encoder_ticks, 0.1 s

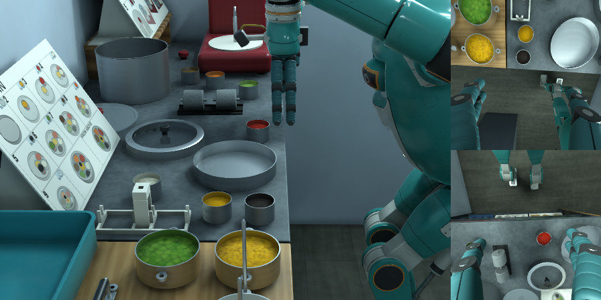R joints 135 41 -69 106 115 -96 8, 371 27 1026, 0 0 -100, 0 100 0, 126, tips 0 -75 146, 12 74 147, -12 74 147. L joints 84 109 -31 101 -67 112 -64, 402 445 1062, 0 0 -100, 0 -100 0, 126, tips 0 75 145, 12 -74 147, -12 -74 147. Torso joints 382. Base. Camera 437 1460 1463, 6 -90 -44, -100 -5 -3
3581,2519,1269,3255,3352,952,2134,126,0,-75,146,12,74,147,-12,74,147,3008,3286,1701,3199,1281,3317,1318,126,0,75,145,12,-74,147,-12,-74,147,382,0,0,2048

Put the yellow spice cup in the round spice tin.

3581,2518,1268,3255,3352,952,2135,126,0,-75,146,12,74,147,-12,74,147,3007,3288,1700,3199,1282,3316,1317,126,0,75,145,12,-74,147,-12,-74,147,382,28,30,2045
